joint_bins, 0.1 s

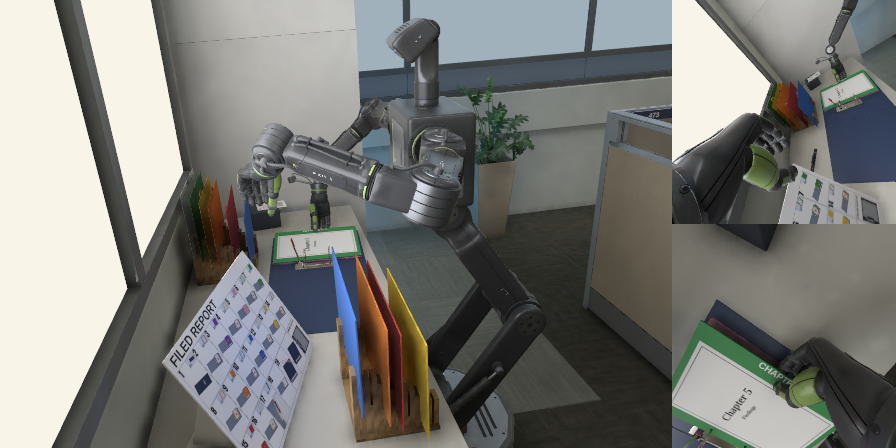R joints 44 84 -83 93 106 -45 88, 340 -405 35, 8 82 -56, 3 -57 -82, 4, tips 16 38 124, 21 58 126, 4 56 124, -13 58 123, -27 62 109. L joints 96 75 -78 99 130 -70 -45, 441 273 392, 9 -23 -97, -34 91 -25, 29, tips 15 -25 124, 21 -69 125, 4 -69 125, -12 -70 122, -27 -72 109. Torso joints 442. Base. Camera 346 1351 775, -4 -92 -38, -99 8 -7

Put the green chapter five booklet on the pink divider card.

128 128 128 128 128 128 128 45 128 128 128 128 128 128 128 129 128 128 128 128 128 128 128 128 128 128 128 128 128 128 77 128 128 128 128 128 128 128 128 128 128 128 128 128 128 128 128 128 128 128
